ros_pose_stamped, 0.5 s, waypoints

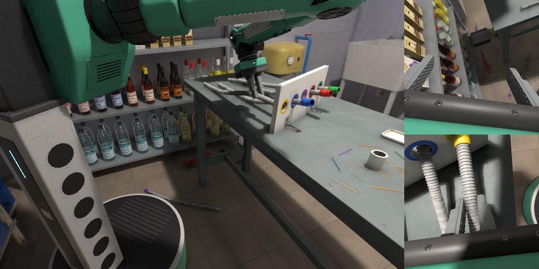R 386 -470 890, -25 -40 -88, -80 60 -5, 18. L 560 344 1221, 58 -45 -68, -81 -43 -40, 110. Camera -357 -623 1148, 77 40 -50, 44 -90 -3
right_pose: {position: {x: 0.3858, y: -0.4704, z: 0.8896}, orientation: {x: 0.430, y: -0.870, z: 0.129, w: 0.206}}
right_gripper: {position: 0.0182}
left_pose: {position: {x: 0.5601, y: 0.3440, z: 1.2210}, orientation: {x: 0.745, y: -0.532, z: 0.401, w: 0.016}}
left_gripper: {position: 0.1100}

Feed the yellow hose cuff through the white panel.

right_pose: {position: {x: 0.3427, y: -0.5250, z: 0.8887}, orientation: {x: 0.429, y: -0.870, z: 0.129, w: 0.206}}
right_gripper: {position: 0.0005}
left_pose: {position: {x: 0.5597, y: 0.3439, z: 1.2213}, orientation: {x: 0.745, y: -0.532, z: 0.402, w: 0.016}}
